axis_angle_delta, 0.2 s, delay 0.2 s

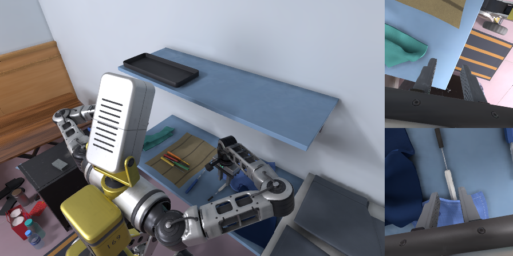R 415 -154 61, -1 0 -100, 11 99 0, 32. L 297 298 111, 1 -1 -100, -99 -10 0, 41. Base. Camera -152 -477 873, 59 51 -63, 64 -76 -3

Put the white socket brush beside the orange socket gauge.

right position: 0.0 0.2 -0.4; rotation: 0.00 0.00 1.00 1.7
left position: -0.1 -0.2 0.0; rotation: 0.10 0.09 -0.99 4.4
base: 0.0 0.0 0.0
